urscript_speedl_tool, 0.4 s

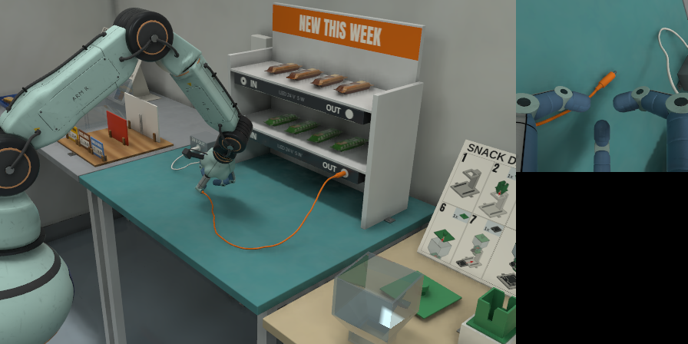R -138 675 1447, -35 77 53, 51 -32 80, 28, tips 0 -22 133, 19 11 132, -19 11 132. Base. Camera 726, 0 41 91, 100 -1 0

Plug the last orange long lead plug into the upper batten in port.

speedl(in_tool([0.002, 0.000, 0.033, 0.00, 0.00, 0.00]), a=5)
rq_move(205)
set_thumb([0.000, 0.000, 0.000])
set_index([0.000, 0.000, 0.000])
set_middle([0.000, 0.000, 0.000])
set_base([0.000, 0.000, 0.000])
